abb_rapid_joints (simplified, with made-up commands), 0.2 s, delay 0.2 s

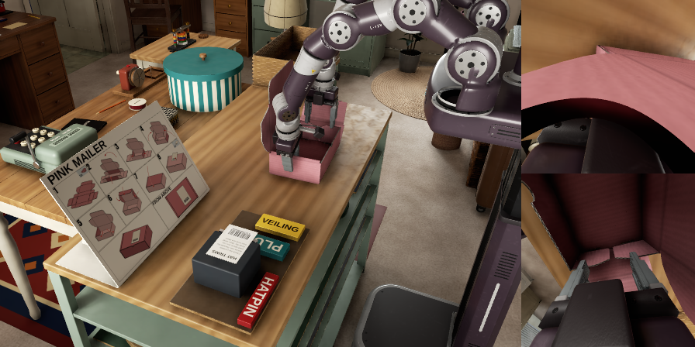R joints -9 64 10 87 0 18 -82, 483 -119 943, 1 0 -100, 100 2 1, 76. L joints -1 56 44 55 41 29 -33, 492 110 914, 3 -31 -95, 5 -95 32, 46. Torso joints 911. Base. Camera 57 1255 1689, 35 -75 -56, -91 -42 0
T_ROB_R: MoveAbsJ [-9.3,64.5,9.7,87.0,0.3,18.3,-82.0], v10, fine, tool0;
T_ROB_R: g_MoveTo 76.0;
T_ROB_L: MoveAbsJ [-1.2,56.3,44.2,55.1,40.9,28.6,-32.8], v10, fine, tool0;
T_ROB_L: g_MoveTo 46.5;
Set_torso [910.6];
Set_base [0.0,0.0,0.0];

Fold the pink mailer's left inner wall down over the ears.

T_ROB_R: MoveAbsJ [-9.3,64.9,10.0,87.0,0.0,17.6,-81.8], v20, fine, tool0;
T_ROB_L: MoveAbsJ [-9.4,51.8,46.5,65.0,35.9,5.1,-23.3], v200, fine, tool0;
T_ROB_L: g_MoveTo 46.2;
